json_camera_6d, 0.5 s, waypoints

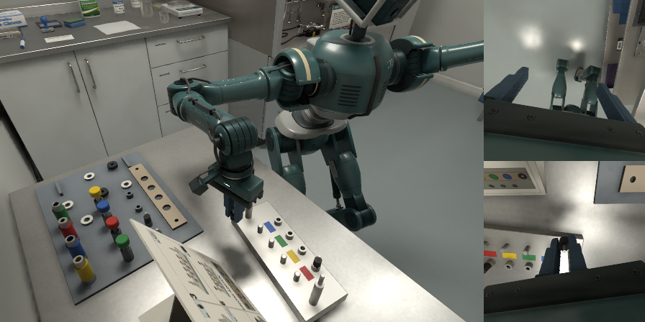R -17 117 662, -3 77 63, -77 -42 47, 15. L 633 -162 723, -2 77 63, -94 20 -28, 110. Base. Camera 606, 3 -77 -63
{"right": {"position": [-0.017, 0.117, 0.662], "rotation": [-0.636, 0.473, -0.610, -0.771, -0.424, 0.475], "gripper": 0.015}, "left": {"position": [0.633, -0.162, 0.723], "rotation": [0.347, 0.600, -0.721, -0.937, 0.202, -0.284], "gripper": 0.110}, "base": [0.000, 0.000, 0.000]}

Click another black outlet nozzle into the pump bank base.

{"right": {"position": [0.099, 0.144, 0.635], "rotation": [-0.609, 0.488, -0.625, -0.793, -0.403, 0.457], "gripper": 0.000}, "left": {"position": [0.633, -0.162, 0.723], "rotation": [0.347, 0.600, -0.721, -0.937, 0.201, -0.284], "gripper": 0.110}, "base": [0.000, 0.000, 0.000]}
